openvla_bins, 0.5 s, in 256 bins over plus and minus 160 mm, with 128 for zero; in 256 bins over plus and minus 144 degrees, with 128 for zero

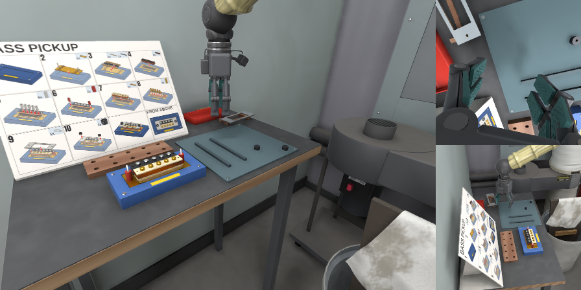R 2 -112 648, -1 89 45, 10 45 -89, 76. Camera 274, 1 -90 -44

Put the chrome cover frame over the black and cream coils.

167 96 203 128 106 116 174
